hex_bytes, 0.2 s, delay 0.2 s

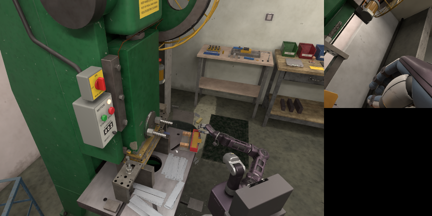R 273 1016 1183, -77 46 45, -26 -86 44, 8, tips 12 29 104, 20 50 106, 5 49 105, -8 34 55, -18 33 49. Base. Camera 1866, 0 57 82, 100 0 0

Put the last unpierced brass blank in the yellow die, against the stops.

8C48A08C8990798763E6F800800800800800800800800800800800800800800800800800800
